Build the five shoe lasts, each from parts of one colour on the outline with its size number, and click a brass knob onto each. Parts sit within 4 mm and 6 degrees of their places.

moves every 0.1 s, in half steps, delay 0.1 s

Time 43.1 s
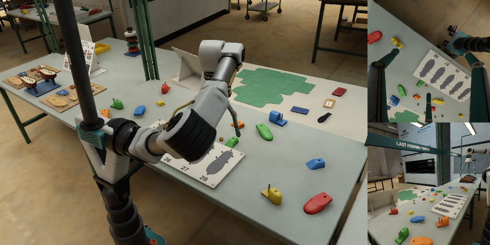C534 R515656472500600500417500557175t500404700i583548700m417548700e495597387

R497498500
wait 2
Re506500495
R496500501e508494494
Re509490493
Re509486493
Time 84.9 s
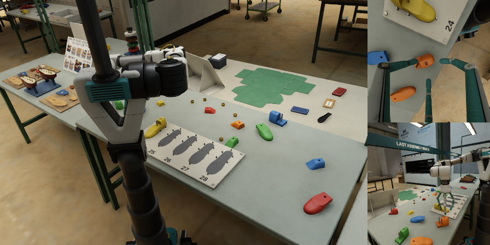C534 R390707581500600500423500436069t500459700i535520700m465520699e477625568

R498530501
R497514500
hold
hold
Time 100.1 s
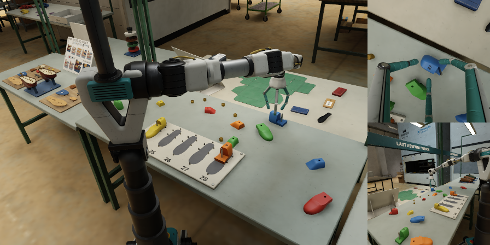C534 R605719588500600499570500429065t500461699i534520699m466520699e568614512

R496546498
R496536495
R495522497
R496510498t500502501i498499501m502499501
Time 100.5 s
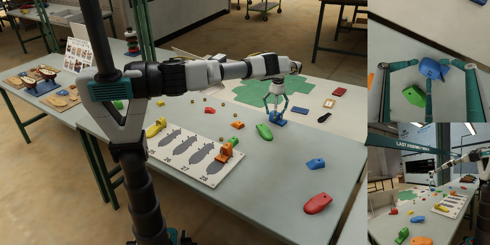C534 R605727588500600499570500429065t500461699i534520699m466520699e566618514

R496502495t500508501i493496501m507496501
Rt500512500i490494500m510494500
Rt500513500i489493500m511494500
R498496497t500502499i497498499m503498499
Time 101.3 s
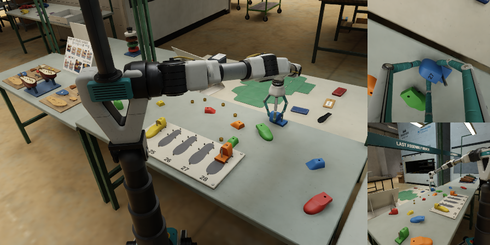C534 R605729588500600499570500429048t500471699i527515699m472515699e566619514

hold
R495492497t500511498
R495486497
R492472493
R479440486500508500500
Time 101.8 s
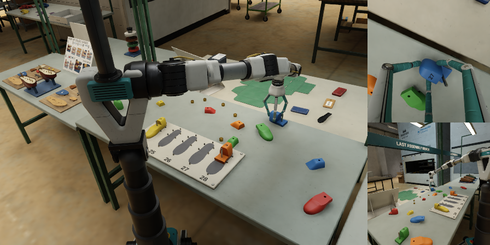C534 R605728588500600500570500429048t500471699i527515699m472515699e567618514

R457410475500518500500
R421392458500534500500
R387394436500548500500
R357420421500562500500i481492495m519492495
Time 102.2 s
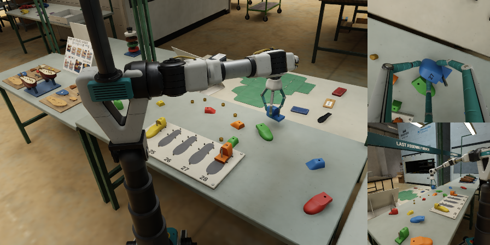C534 R595713582500600500558500419048t500471699i527515699m472515699e573609500

R337450412498572501500
R328476406497576500500
R323488407498578501500
R324496404497580502500
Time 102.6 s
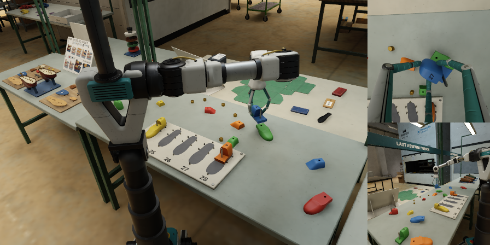C534 R568707568501600500521500402048t500471699i527515699m473516699e576605484

R324496404497580502500
R324496404497580502500
R324496404497578502500
R330498407497578502500i481493495m520492495
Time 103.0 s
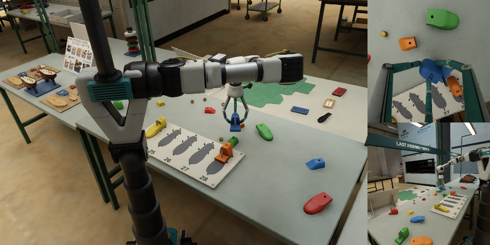C534 R539707553500600499476499403048t500471699i527515699m473516699e576604479

R340504412497574502500
R365520425497562502500
R393540441498548501500
R432556462498532501500
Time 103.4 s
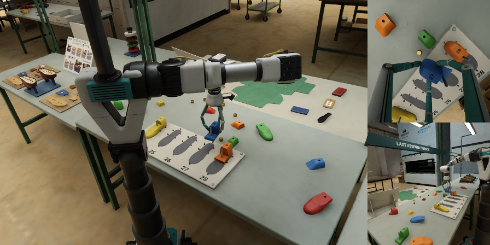C534 R516710540499600499443499418048t500471699i526516699m472516699e576606484

R462560477
R484550490
R493532495t500510498i480493494
hold
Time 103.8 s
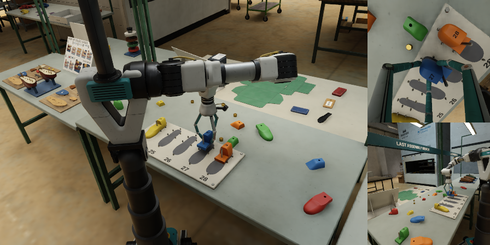C534 R512719538499600498437498422048t500471699i526516699m472516699e575609489

R496504498
hold
hold
hold
hold
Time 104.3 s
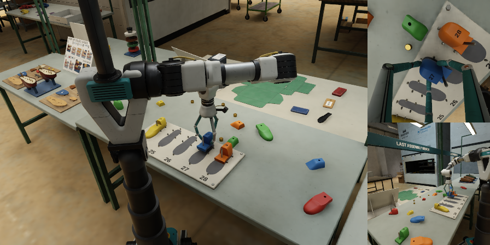C534 R512720538499600498437498422048t500472699i526516699m472516700e575609490

hold
Rt500509498m521493494
R499498498
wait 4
R498496497501500502500
R498498497502498503500
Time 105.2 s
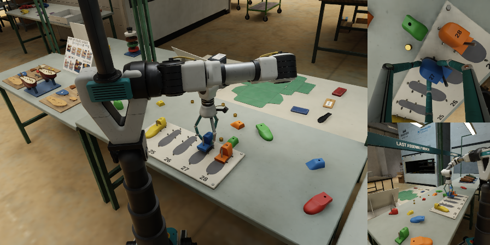C534 R512720538499600498437498422048t500472699i527516699m473517699e575609490

R498502497
R498508497
R497510500
R497512500
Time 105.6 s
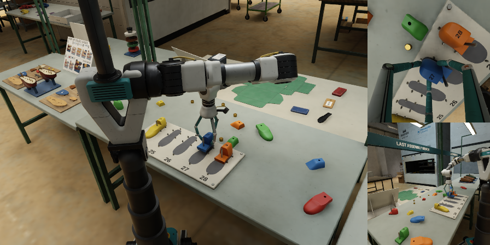C534 R512721538497600499438498422048t500472699i527516699m473517699e575609489

R497512500
R498512497t500508498i479493494
R498510497
R498510497
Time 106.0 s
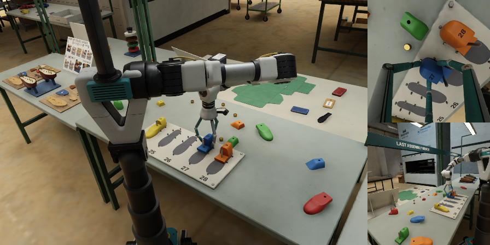C534 R512724538497600499438498422048t500472698i526517699m473517699e575610490

R499510498
R499508498
R496506498
R498496497
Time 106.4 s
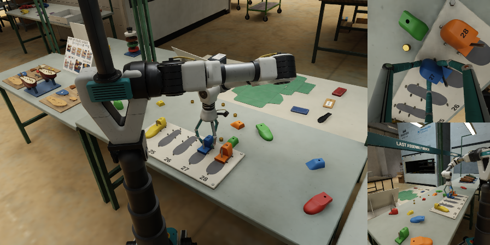C534 R512726538497600499438498422048t500472698i526517699m472517699e575610491

Rt500507499i480494495
R499496498
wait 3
Rt500506499i482494495m519494495
R498498497t500503499i492497498m509497498
Rt500499500i500501500m499500500
Ri501501500m499500500
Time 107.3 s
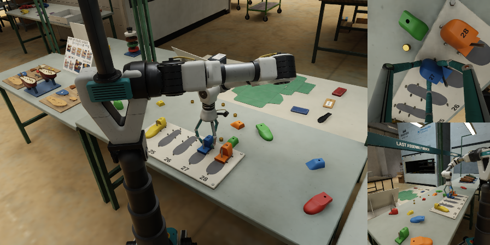C534 R512726538497600499438498422050t500471699i527517699m472517699e575610491

Rt500498500i501501500m499501500
Rt500498500i501501500m499501500
Rt500496500i503502500m497502500
Rt500494500i504501500m496502500
Rt500495501m498501500
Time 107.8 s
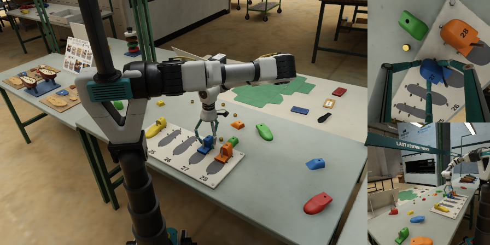C534 R512726538497600499438498422057t500467699i530519699m468519699e575610491

Rt500497501
Rm501499500
R497494500t500499500
R497486500m500499500
R497464500
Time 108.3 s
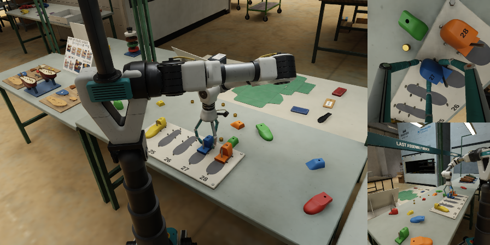C534 R512725538497600499438498422062t500463700i532519699m468519699e575610491

R497438500
R497412505
R497394515500502500500
R498394542500504500500
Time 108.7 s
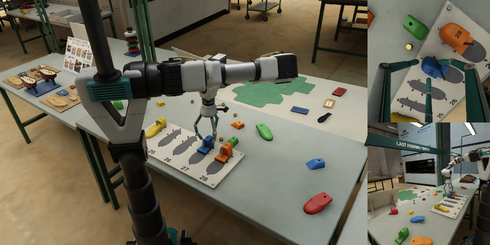C534 R512715539497600499438498422062t500462700i532519699m467519699e576607486

R498410572500506497500
R496438602500508497500
R495464623500508497500
R496482622500508497500
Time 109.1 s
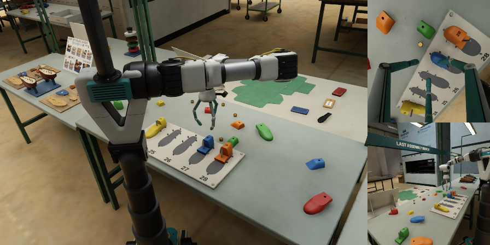C534 R512702551498600500435498424062t500462700i532519699m467519699e574607494

R497492609500508497500e477508581
R498496578
R497496548
R497496522502502499500
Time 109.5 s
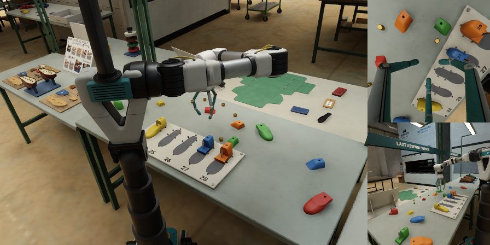C534 R512701568499600499432499427062t500462700i532519699m467519699e571609506

hold
hold
R499498498502500499500
hold
hold
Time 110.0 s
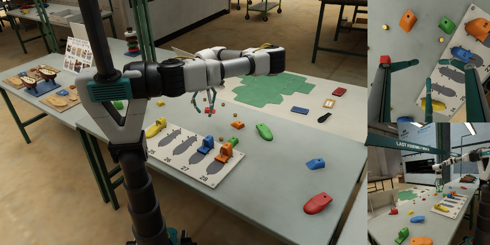C534 R512700570500600500432500427062t500462700i532519699m467519699e571609507

B501501500
B504505500
B511513499
B518522499
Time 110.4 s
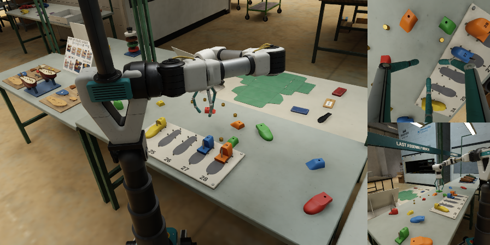C534 R511701571500600500432500427062t500462700i532519699m467519699e568609509

B525530499
B530537499
B535542499
B539546499
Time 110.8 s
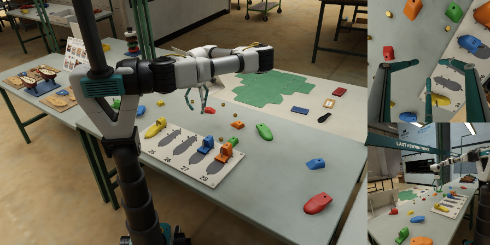C534 R497701582500600500431500427062t500462700i532519699m467519699e553609522

B542549498
B543551498
B543552498
B543551499
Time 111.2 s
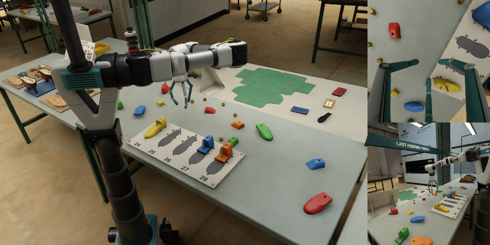C534 R475700600500600500431500428062t500462700i532519699m467519699e531609538

B541549499
B538545499
B534540499
B529534499
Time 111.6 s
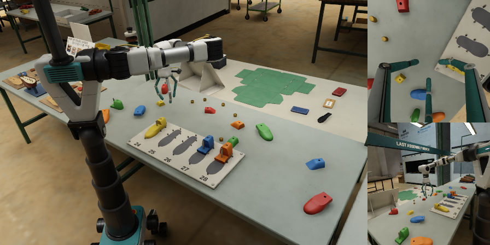C534 R455700616500600500431500428062t500462700i532519699m467519699e511609553

B523528499
B517520499
B510512499
hold
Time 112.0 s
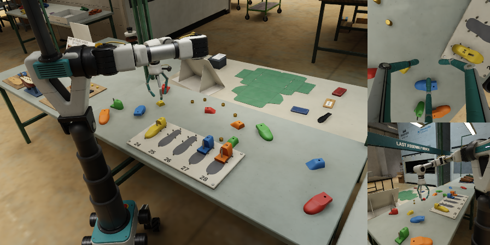C534 R444700625500600500431500428062t500462700i532519699m467519699e502609560

R502498496
hold
hold
hold
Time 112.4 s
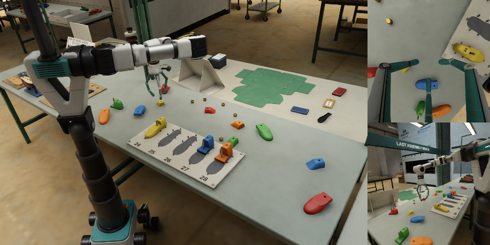C534 R445701625500600500430500428062t500462700i532519699m467519699e503609560

hold
hold
hold
hold
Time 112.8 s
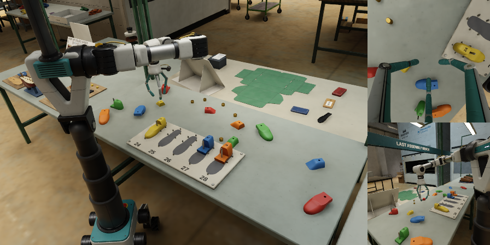C534 R444700625500600500430500428062t500462700i532519699m467519699e502609561

hold
R498498504
R497498515500504500500
R496498544500508500500
R498496578500516500500
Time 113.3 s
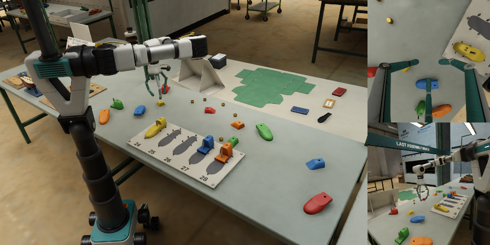C534 R444700627500600500430500429062t500462700i532519699m467519699e501609563

R497496619500522500500
R495498653502528499500
R496498676502532499500e430514621
R496498686502536499500e416510627
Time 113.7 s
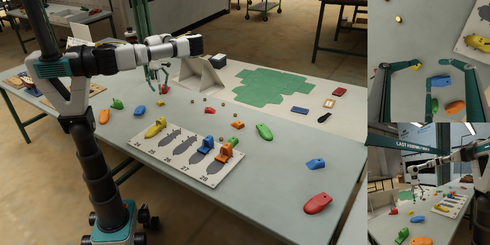C534 R444701647500600499421499438062t500462700i532519699m467519699e493612579

R495498689502536499500
R495504685502536499500
R495520669504532499500
R495538646504528499500
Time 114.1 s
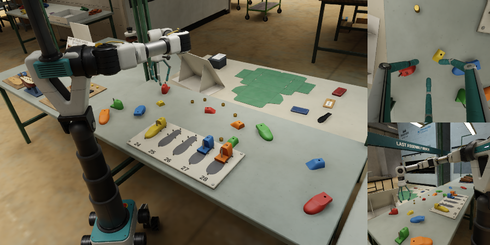C534 R444701678499600498411499455062t500462700i532519699m467519699e476614600

R497554606503520498500
R497560568503514498500
R499550534
R501534512
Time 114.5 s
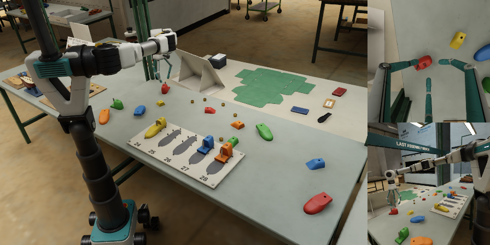C534 R443710696500600499406499466062t500462700i532519699m467519699e461619610

R501514502
hold
hold
hold
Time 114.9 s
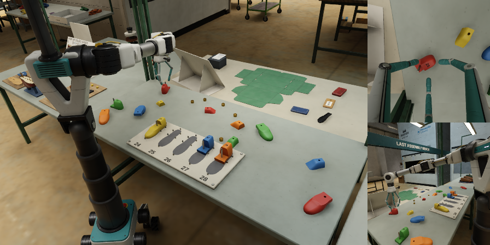C534 R443713697500600500406500467062t500462700i532519699m467519699e460621611

hold
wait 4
R496498495
R496502495
R496510495
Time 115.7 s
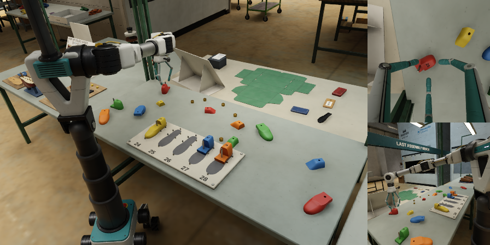C534 R443714697500600500406500467062t500462700i532519699m467519699e460621611

R498520494
R496534495
R498544497
R498552497
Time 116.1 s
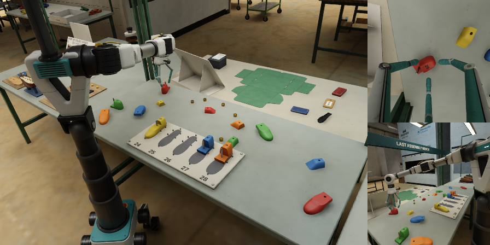C534 R443719697500600500406500467062t500462700i532519699m467519699e459623611

R498554497
R496546495
R498536497
R499522496
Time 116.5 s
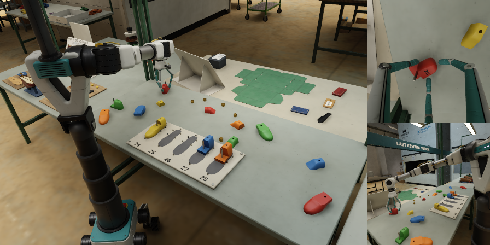C534 R443727697500600500406500467062t500462700i532519699m467519699e455628611

R498512497t500503500i498498500m503499500
Rt500508500i493496500m507496500
Rt500512500i490494500m510494500
Rt500512500i490494500m510494500
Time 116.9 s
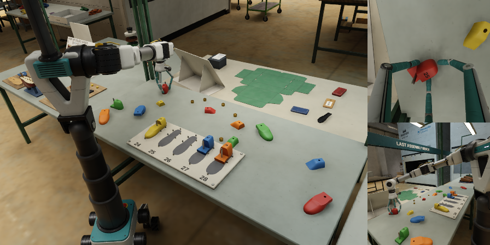C534 R443729697500600500406500467049t500469700i526515699m473516700e455629611

Rt500501500i500499500m502499500
Rt500505498i494496498m508494497
Rt500511496i487492495m515490494
Rt500514496i483491495m518488494
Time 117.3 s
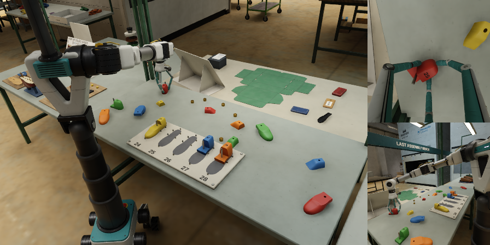C534 R443729697500600500406500467045t500471699i525514699m475515699e455629611

Rm517489495
Rm516488495
hold
R499488496
R499476493500498500500
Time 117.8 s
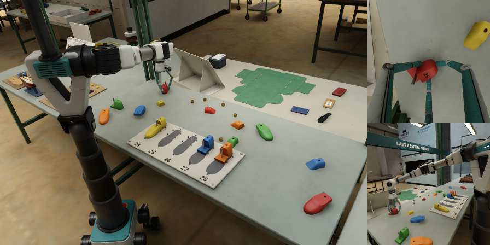C534 R443729697500600500406500467045t500471699i524514699m475515699e455629611

R502448480500490500500
R506420462500478500500
R513402426500458500500
R521404390500436500500
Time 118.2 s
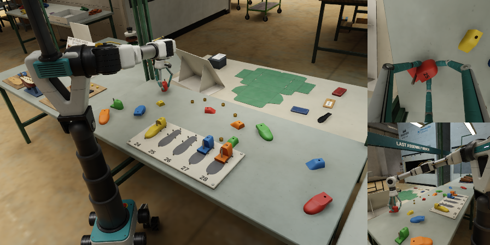C534 R444719692500600500410500457045t500471699i524514699m475515699e465623607

R529428355500416500500
R533456332500400500500
R535478320498392501500
R534490316498388501500
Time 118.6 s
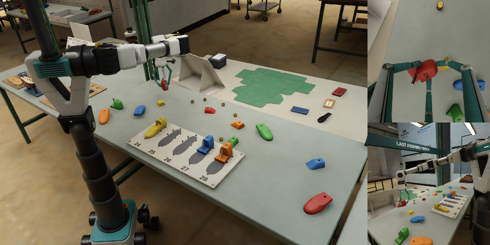C534 R450710667501600502443502418045t500471699i524514699m475515699e487616588

R534496316498388501500
R535498315498388501500e578470356
R535498315498388501500
R534496316498388501500m516487495
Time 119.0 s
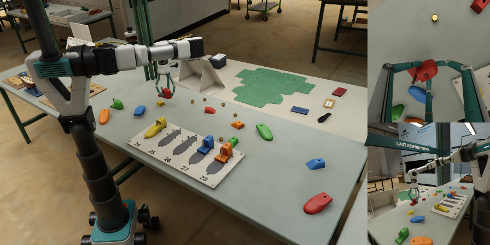C534 R456710637500600502504502400045t500471699i524514699m475515699e501611563

R534496316498388501500
R534496316498388501500
R534498316497388500500
R534496319497390500500
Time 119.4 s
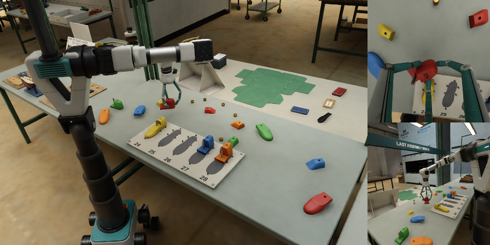C534 R462710607499600501562502422045t500471699i523514699m474515699e507605536

R533498327497394500500e494450340
R530502340497402502500e483452348
R523518370498420501500
R516532404498440501500
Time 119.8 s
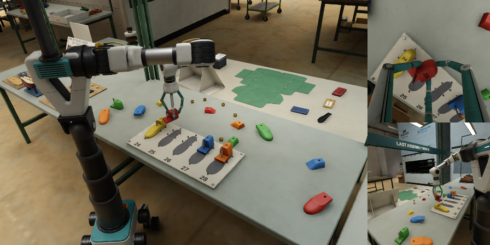C534 R468711580499600499594501467045t500471699i523514699m474514699e506597511

R507544441498462501500
R504550469497480500500
R500542487
R499528496
